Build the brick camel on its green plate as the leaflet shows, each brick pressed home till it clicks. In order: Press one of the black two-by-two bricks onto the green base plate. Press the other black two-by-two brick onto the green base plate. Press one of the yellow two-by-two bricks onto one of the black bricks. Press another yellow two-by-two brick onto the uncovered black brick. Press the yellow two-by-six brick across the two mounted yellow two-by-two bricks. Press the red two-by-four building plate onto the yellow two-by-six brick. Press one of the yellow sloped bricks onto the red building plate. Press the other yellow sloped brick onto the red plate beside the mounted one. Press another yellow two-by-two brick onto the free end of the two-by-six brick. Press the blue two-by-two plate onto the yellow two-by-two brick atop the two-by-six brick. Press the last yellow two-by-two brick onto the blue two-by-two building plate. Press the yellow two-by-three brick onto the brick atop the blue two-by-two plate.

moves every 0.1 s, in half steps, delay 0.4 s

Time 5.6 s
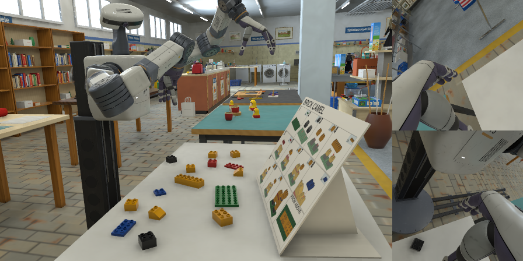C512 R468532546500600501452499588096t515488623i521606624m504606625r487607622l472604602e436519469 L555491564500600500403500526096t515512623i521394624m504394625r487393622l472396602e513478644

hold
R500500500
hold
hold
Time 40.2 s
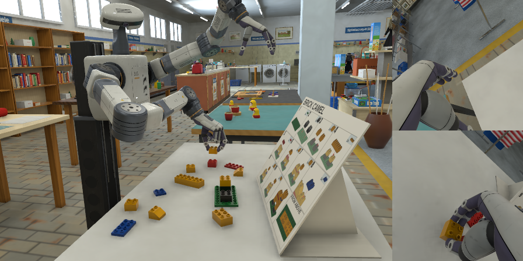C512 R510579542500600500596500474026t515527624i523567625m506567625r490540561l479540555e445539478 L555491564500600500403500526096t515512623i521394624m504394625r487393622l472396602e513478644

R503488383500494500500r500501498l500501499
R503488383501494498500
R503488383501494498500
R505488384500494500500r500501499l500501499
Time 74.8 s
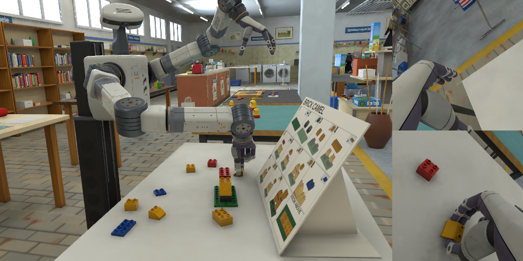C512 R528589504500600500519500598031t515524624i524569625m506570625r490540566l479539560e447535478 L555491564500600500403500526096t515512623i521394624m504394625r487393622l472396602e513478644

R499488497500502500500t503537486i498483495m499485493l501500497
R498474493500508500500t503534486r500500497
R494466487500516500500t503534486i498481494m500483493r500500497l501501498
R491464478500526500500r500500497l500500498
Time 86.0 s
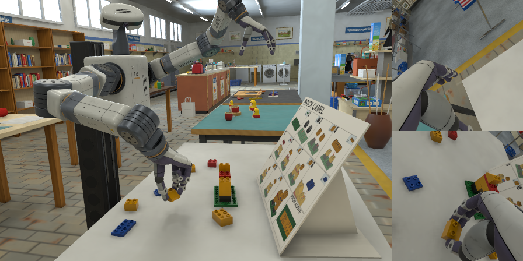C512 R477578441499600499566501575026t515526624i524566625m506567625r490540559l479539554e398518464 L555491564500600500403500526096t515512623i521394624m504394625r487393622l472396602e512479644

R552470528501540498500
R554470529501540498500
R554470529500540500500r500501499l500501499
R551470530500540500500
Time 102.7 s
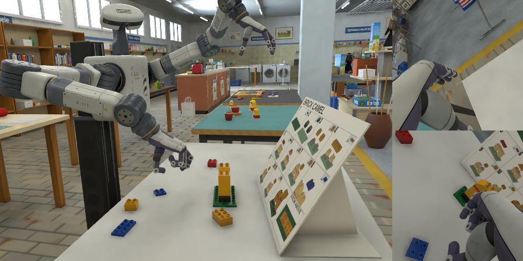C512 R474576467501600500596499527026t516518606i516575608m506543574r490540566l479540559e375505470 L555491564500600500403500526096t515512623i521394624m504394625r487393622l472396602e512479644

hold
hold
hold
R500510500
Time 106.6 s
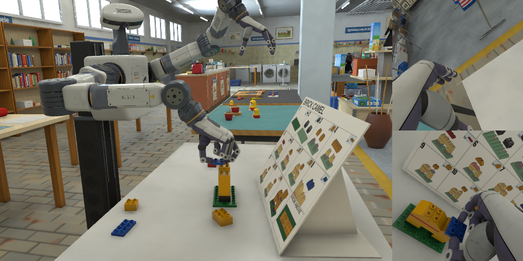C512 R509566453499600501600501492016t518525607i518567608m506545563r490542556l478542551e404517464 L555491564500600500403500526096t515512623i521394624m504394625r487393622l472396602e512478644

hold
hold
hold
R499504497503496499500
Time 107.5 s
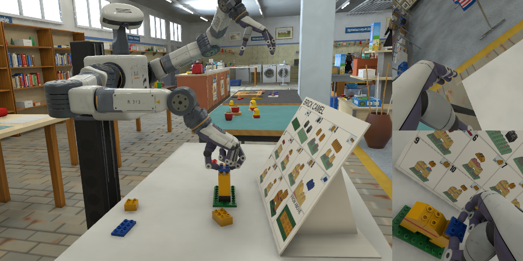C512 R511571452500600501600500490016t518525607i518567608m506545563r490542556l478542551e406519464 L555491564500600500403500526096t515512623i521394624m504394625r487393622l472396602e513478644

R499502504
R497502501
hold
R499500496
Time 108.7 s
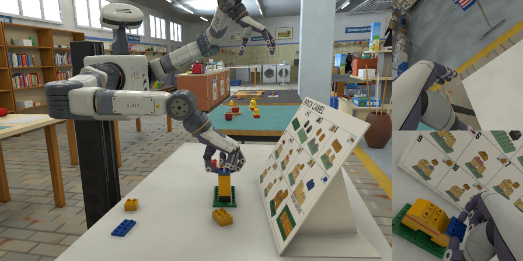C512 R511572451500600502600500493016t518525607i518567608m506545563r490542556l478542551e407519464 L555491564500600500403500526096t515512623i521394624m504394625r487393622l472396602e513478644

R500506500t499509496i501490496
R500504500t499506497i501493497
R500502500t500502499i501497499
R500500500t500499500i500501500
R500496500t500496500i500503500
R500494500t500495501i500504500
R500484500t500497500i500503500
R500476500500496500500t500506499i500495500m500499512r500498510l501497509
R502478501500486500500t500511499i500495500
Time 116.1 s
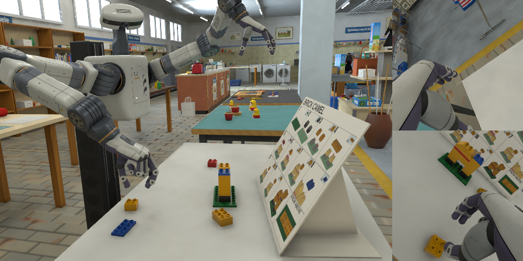C512 R452575448500600500600500501041t515519624i524575625m507575625r490540566l478539559e362495478 L555491564500600500403500526096t515512623i521394624m504394625r487393622l472396602e512479644

R500512500
R498524499
R498540499499498502500
R497550501t500505500i500495500m500495500
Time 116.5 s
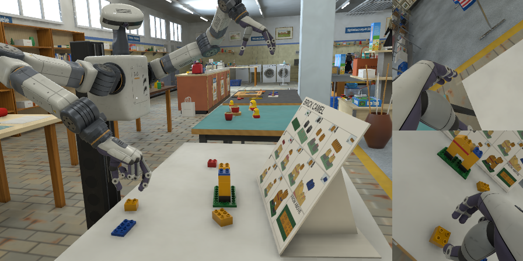C512 R448576448500600500600500497044t515517624i524576625m506576625r490540567l478539559e359493480 L555491564500600500403500526096t515512623i521394624m504394625r487393622l472396602e512479644

R499544502
R500530500t500505500i500496500
R500516500t500504500i500496500m500496500
Rt500504500i500496500m500496500
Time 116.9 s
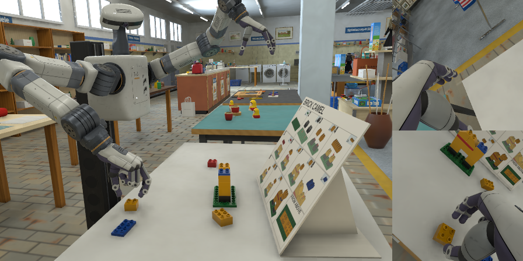C512 R448582448500600500600500498044t515517624i524576625m506576625r490540567l478539559e360495479 L555491564500600500403500526096t515512623i521394624m504394625r487393622l472396602e512479644

Rt500504500i500496500m500496500
Rt500499500i500496500m500495500
Rt500507498i500497499m500497499r500500499
R501498498t502522494i499492498m500492497r500500497l501501498
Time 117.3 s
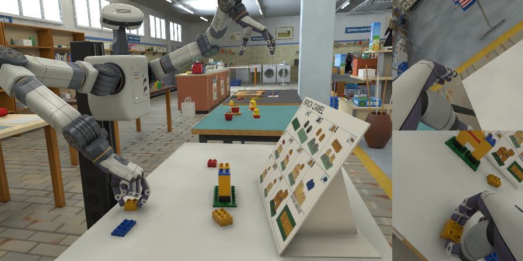C512 R448588448499600500600501498032t515524624i524570625m506570625r490540567l478539559e362497477 L555491564500600500403500526096t515512623i521394624m504394625r487393622l472396602e512479644

R504490499t504535487i498487495m500487494
R513478500502502501500t504535486i498484495m499484493r500500497l501501497
R533464503t504535486i498482494m499483493r500500497
R556454504500502500500r500500497l500500498
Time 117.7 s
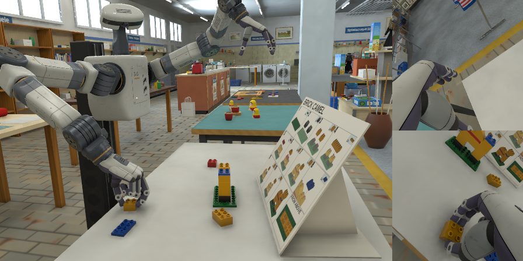C512 R448588448500600500600500498028t515524624i524567625m506567625r490540566l478539559e362497477 L555491564500600500403500526096t515512623i521394624m504394625r487393622l472396602e512479644

R580452506500504500500r500500497l500500498
R597454507500504500500r500500497l500500498
R605452508500504500500
R605452508500506500500r500501497l500501498
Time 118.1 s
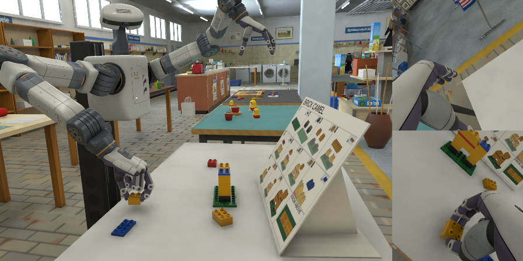C512 R452582448499600500600501497026t515527624i524567625m506567625r490540562l479540556e363496477 L555491564500600500403500526096t515512623i521394624m504394625r487393622l472396602e512479644

R605454508500506500500
R606454506498506499500
R606456506r500501499l500501499
R605458508501506498500
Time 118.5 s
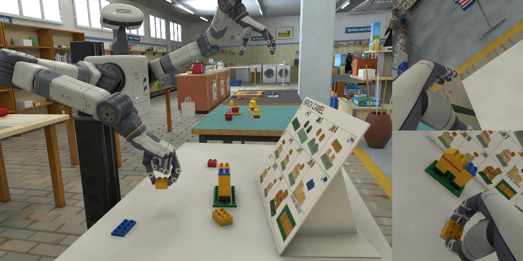C512 R472572449499600500600501495026t515527624i524567625m506567625r490540559l479540554e372498472 L555491564500600500403500526096t515512623i521394624m504394625r487393622l472396602e512479644

R601468508
R593478506500504500500r499501499
R568494504498504499500
R543504504
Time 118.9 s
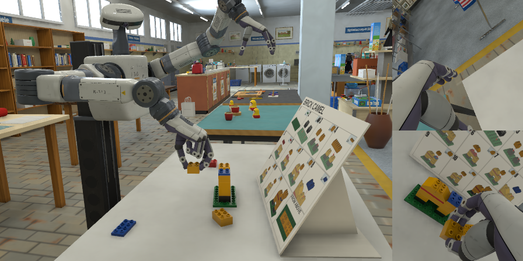C512 R493563451499600500600501491026t515527624i524567625m506567625r490541557l478541552e387510466 L555491564500600500403500526096t515512623i521394624m504394625r487393622l472396602e512479644

R518512502
R506514500
R500514500
R498508499e498496499
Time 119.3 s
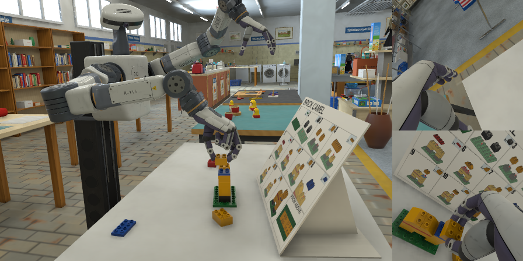C512 R510560452499600500599501488026t515527624i524567625m506567625r490542556l478542551e405521464 L555491564500600500403500526096t515512623i521394624m504394625r487393622l472396602e512479644

R498504499e496492499
hold
hold
hold
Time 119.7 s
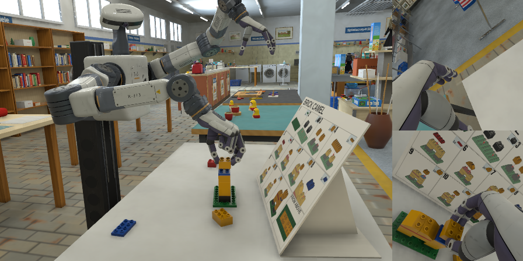C512 R512562452500600500599500487026t515527624i524567625m506567625r490542556l478542551e407523464 L555491564500600500403500526096t515512623i521394624m504394625r487393622l472396602e512479644

R498504499500496500500
R499508497500494500500
R499510497
R500508500
R501506503
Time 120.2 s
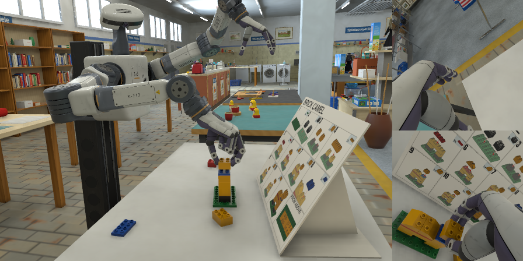C512 R512563452500600500599500487026t515527624i524567625m506567625r490542556l478542551e407522464 L555491564500600500403500526096t515512623i521394624m504394625r487393622l472396602e512479644

R501502503
R499502504
R497502503
R498502499
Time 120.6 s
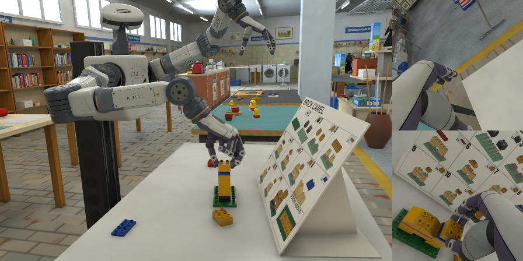C512 R511564451500600500600500490026t515527624i524567625m506567625r490542556l478542551e406522464 L555491564500600500403500526096t515512623i521394624m504394625r487393622l472396602e512479644

R499502496
R501506496
R500510500
R502516501
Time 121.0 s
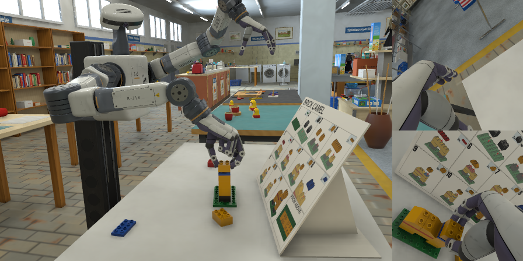C512 R511564452500600500600500490026t515527624i524567625m506567625r490542556l478542551e406522464 L555491564500600500403500526096t515512623i521394624m504394625r487393622l472396602e512479644

R500522500
R500526500
R500526500
R500526500
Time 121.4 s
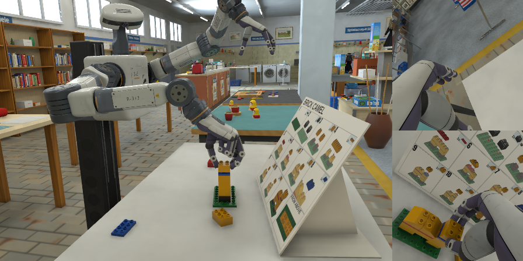C512 R511565452500600500600500490026t515527624i524567625m506567625r490542556l478542551e406522464 L555491564500600500403500526096t515512623i521394624m504394625r487393622l472396602e512479644

hold
hold
R500522500
R500518500
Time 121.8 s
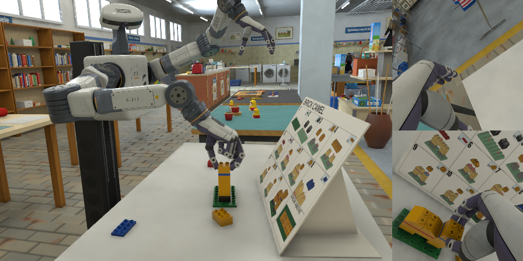C512 R511566452501600500599499490025t515527624i524567625m506567625r490542556l478542551e406522464 L554491565500600500403500526096t515512623i521394624m504394625r487393622l472396602e513479644

R502512501
R502506501t503527490i498487496m499487495
R500504500t501510498i499496499m500496499
R500502500t500499500i500501500m500501500
R500500500t500497500i500503500m500503500
R500498500t500496500i500505500m500505500
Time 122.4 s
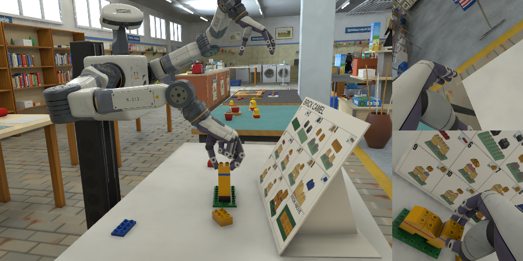C512 R511566452500600500599500490026t515527624i524567625m506567625r490542556l478542551e406522464 L555491564500600500403500526096t515512623i521394624m504394625r487393622l472396602e513479644

R501486498t500491500i500510500m500509500r500500503l500499502
R499474496500498500500t500493500i500506500m500506500r500499504l501497503
R499464485500490500500t500496500i500502500r500500505l501498505
R494466473500482500500r500500504l500499503
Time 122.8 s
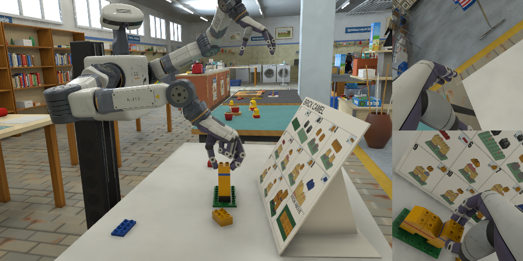C512 R511565452500600500600500490031t515524624i524570625m506570625r490542556l478542551e406522464 L555491564500600500403500526096t515512623i521394624m504394625r487393622l472396602e512479644

R492478455500474500500r500500503l500500502
R490500442500468500500r500500502l500500502
R490526435500464500500r500500502
R490546435500462500500l501500502
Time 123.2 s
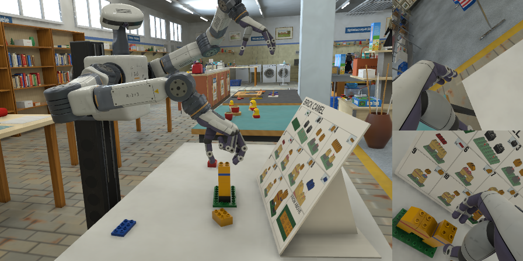C512 R511560450500600500600500494045t515517624i524576625m506577625r490542561l479539556e407522464 L555491564500600500403500526096t515512623i521394624m504394625r487393622l472396602e512478644

R488566441500464500500
R491574446500468500500r500499501l501500501
R492564460498478499500
R496542475498484499500r500499501
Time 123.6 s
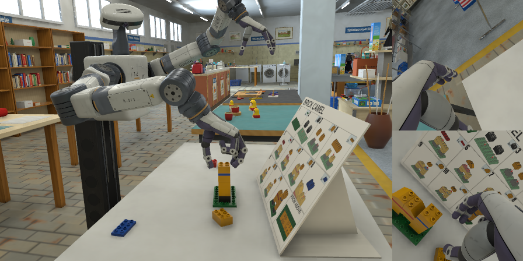C512 R509561438500600500599500517045t515517624i524576625m506577625r490542564l478539558e411523465 L555491564500600500403500526096t515512623i521394624m504394625r487393622l472396602e512479644

R496520488r500499501
hold
R499500497499500502500
hold
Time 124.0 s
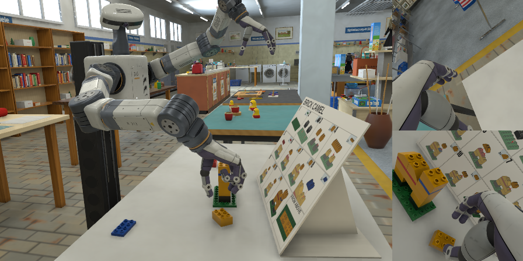C512 R507575429500600501593500536045t515517624i524576625m506577625r490541565l479539559e422528467 L555491564500600500403500526096t515512623i521394624m504394625r487393622l472396602e512479644

hold
R500512500
R497522501
R497538501
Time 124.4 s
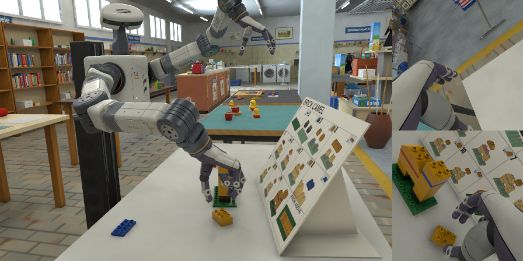C512 R507576428500600500592500538045t515517624i524576625m506577625r490540566l479539559e425529468 L555491564500600500403500526096t515512623i521394624m504394625r487393622l472396602e512479644

R498548499498502499500t500505500i500496500m500496500
R500546500
R500532500t500505500i500496500m500496500
R502516501t500504500i500496500m500496500
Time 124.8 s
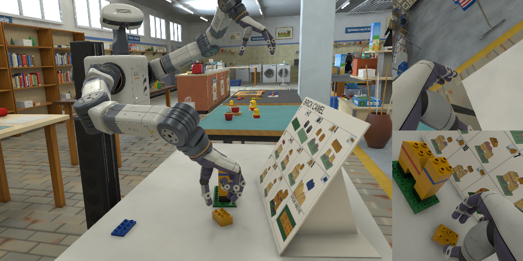C512 R506579428499600500592501538045t515517624i524576625m506577625r490540566l479539559e425530468 L555491564500600500403500526096t515512623i521394624m504394625r487393622l472396602e512479644

R499508502t500504500i500496500m500496500
Rt500504500i500496500m500496500
Rt500504500i500496500m500496500
Rt500499500i500501500m500501500
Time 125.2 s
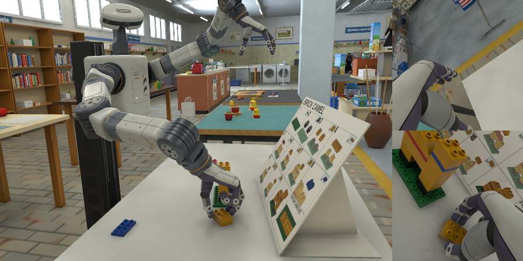C512 R506587427500600499593501537035t515522624i524572625m506572625r490540566l479539559e425533469 L555491564500600500403500526096t515512623i521394624m504394625r487393622l472396602e512479644

R500500500t501513497i499495499m500495498r500500499l500500499
R500492500t502527491i498488496m500489495r500500497l500500498
R501482503t504535486i498483495m499483494l501500497e493486496
R503458509501506498500m499484494r500500497
R504436518501512498500i498482494m499483493r500500497l501501497
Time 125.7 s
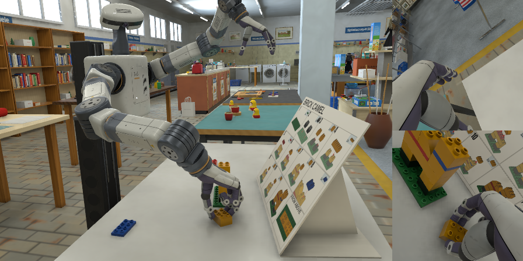C512 R506587428500600499593501538030t515524625i524568625m506569625r490540566l479539559e425533469 L555491564500600500403500526096t515512623i521394624m504394625r487393622l472396602e512479644

R505414529500518500500r500500497
R508404539500522500500r500500497l500500498
R510404546500526500500r500501497l500500498
R509412547502528501500
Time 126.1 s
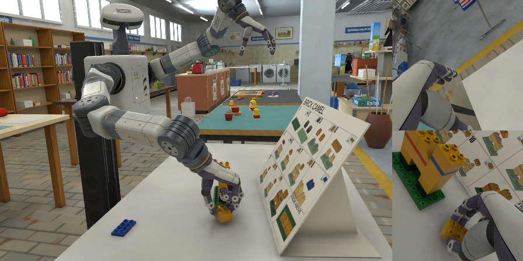C512 R507584429500600500593500536026t515528624i523568625m506568625r490540563l479539556e423531468 L555491564500600500403500526096t515512623i521394624m504394625r487393622l472396602e512479644

R510428552502532501500
R509452554500534500500t503533486r500501498l500501499
R511476554501534498500
R511492548503530499500
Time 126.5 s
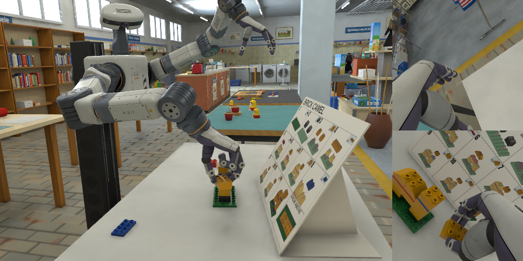C512 R508565436500600499598500522026t515528624i523568625m506568625r490540559l479540554e414525465 L555491564500600500403500526096t515512623i521394624m504394625r487393622l472396602e512479644

R508504534502522501500r500501499l500501499
R506510521502512501500
R501514509500506500500
R501516503
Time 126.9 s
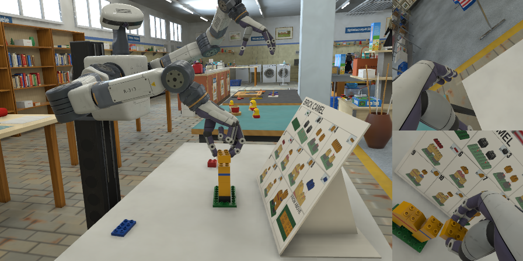C512 R510554446500600499600500499026t515528624i523568625m506568625r490541557l478541552e408521464 L555491564500600500403500526096t515512623i521394624m504394625r487393622l472396602e512479644

R500512500
R500508500
R500504500
hold
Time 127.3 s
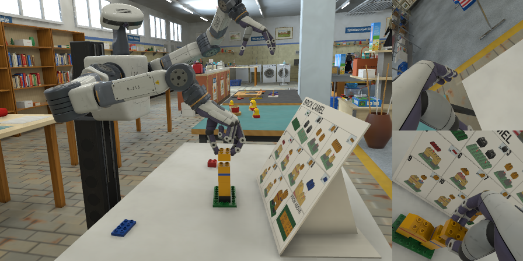C512 R511556452500600500599500488026t515528624i523568625m506568625r490542556l478542551e407521464 L555491564500600500403500526096t515512623i521394624m504394625r487393622l472396602e512479644

hold
R498504499500496500500
R497508497500494500500
R497510497
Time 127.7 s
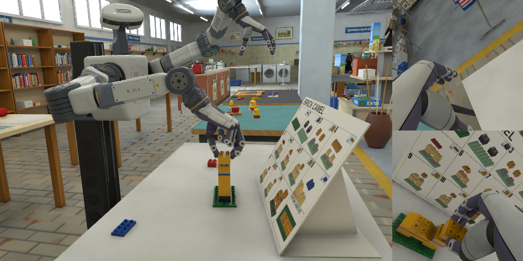C512 R511558452500600500599500488026t515528624i523568625m506568625r490542556l478542551e407521464 L555491564500600500403500526096t515512623i521394624m504394625r487393622l472396602e512479644

R501508498500498500500t502533487r499501499
R501504503
R503502505
R501502504
